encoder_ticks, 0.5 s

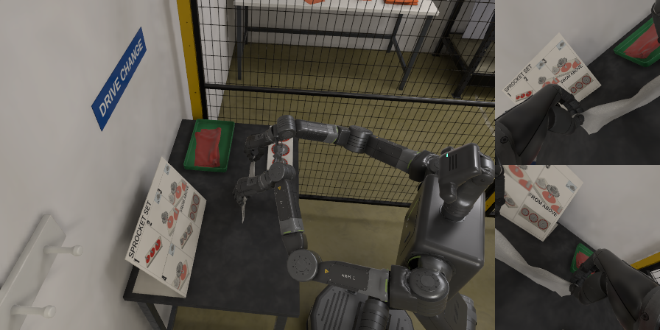R joints 79 24 -59 63 55 -64 16, 700 -153 1007, 11 3 -99, 95 29 12, 0, tips 15 32 123, 21 46 124, 4 48 125, -13 47 122, -27 48 110. L joints 75 7 -58 73 20 -95 63, 641 43 1009, 12 4 -99, -95 -30 -13, 0, tips 16 -41 123, 21 -56 125, 5 -56 125, -13 -51 122, -27 -53 110. Torso joints 294. Base. Camera 305 756 2073, 28 -61 -75, -90 -43 1
2947,2324,1378,2763,2674,1323,2232,0,15,32,123,21,46,124,4,48,125,-13,47,122,-27,48,110,2900,2125,1391,2882,2279,970,2768,0,16,-41,123,21,-56,125,5,-56,125,-13,-51,122,-27,-53,110,294,0,0,2048

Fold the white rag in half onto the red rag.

2943,2328,1380,2767,2672,1330,2231,0,16,38,122,20,42,123,4,47,124,-13,47,122,-27,48,110,2900,2124,1390,2882,2278,970,2768,0,16,-46,122,20,-51,123,4,-54,124,-13,-51,122,-27,-53,109,294,0,0,2048
